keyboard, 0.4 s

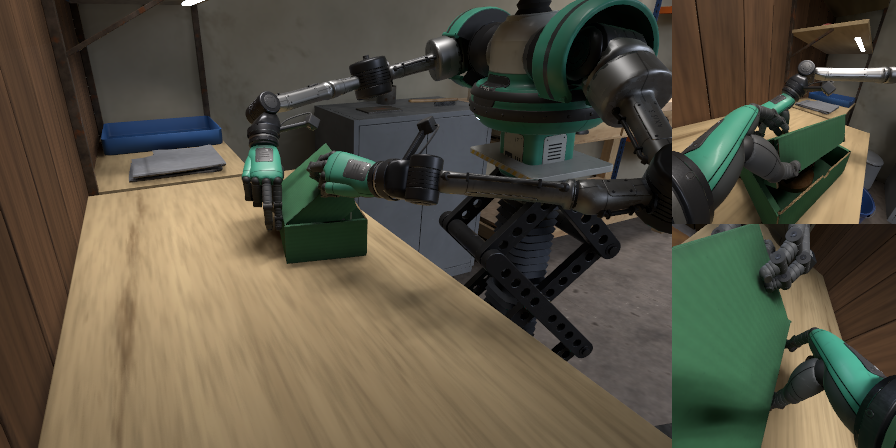R -126 338 822, 0 100 -4, 11 -4 -99, 87, tips 13 -4 125, 23 97 127, 6 99 125, -10 40 64, -21 40 58. L 2 260 792, -19 57 80, 91 42 -8, 52, tips 17 -13 124, 24 -80 125, 6 -80 125, -10 -40 66, -21 -39 59. Base. Camera 1241, 0 40 92, 100 1 0

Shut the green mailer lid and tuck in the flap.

R> z4 thumb 0 -4 -1 index 1 1 1 middle 0 1 0 ring 0 1 -2 little 0 0 -1 L> d7 f18 w1 k1 j4 x2 thumb -2 -1 1
